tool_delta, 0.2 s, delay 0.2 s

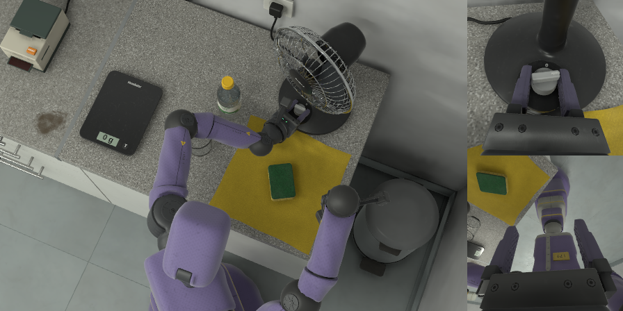R 172 1501 304, 0 100 0, 38 0 -93, 68. L 127 1785 669, 61 39 69, 75 0 -66, 31. Camera 2708, -3 96 29, 100 3 0

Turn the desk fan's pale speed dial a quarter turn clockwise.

R500500500500500500500 L501498500467501514490
